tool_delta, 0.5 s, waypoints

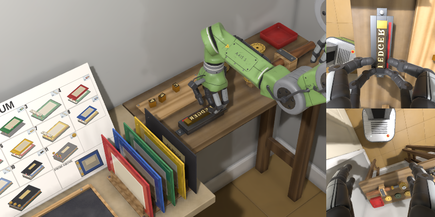R 451 970 1195, 0 100 0, -95 0 -30, 126, tips 18 -74 147, 18 74 147, -18 74 147, -18 -74 147. L 90 1170 1221, -6 100 -4, -60 0 80, 26, tips 18 21 130, 18 -21 130, -18 -17 147, -18 17 147. Base. Camera 1210, -3 69 72, 100 5 0

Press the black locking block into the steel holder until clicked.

R500500500 L500500500500500500501t500500500i500500500m500515494r500486495 B500500500
